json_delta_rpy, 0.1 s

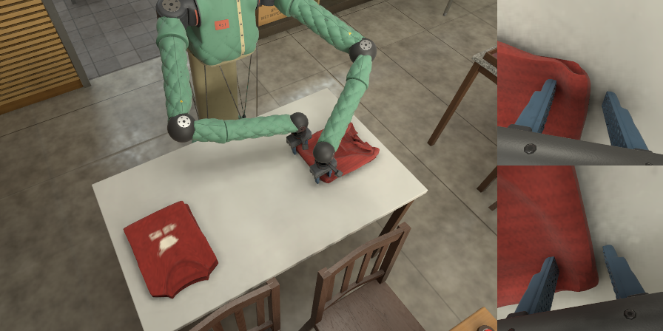R 679 99 19, -1 16 -99, 2 -99 -16, 50. L 870 104 20, 0 16 -99, 3 -99 -16, 52. Base. Camera 1572 -616 1430, -53 26 -81, 46 89 -1

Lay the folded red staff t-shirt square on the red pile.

{"right": {"position": {"x": -0.4, "y": 1.8, "z": -0.1}, "rotation": {"roll": 0.8, "pitch": -0.1, "yaw": 0.0}, "grip": 0.41}, "left": {"position": {"x": -0.1, "y": 2.2, "z": -0.2}, "rotation": {"roll": 0.8, "pitch": -0.1, "yaw": 0.0}, "grip": 0.41}}
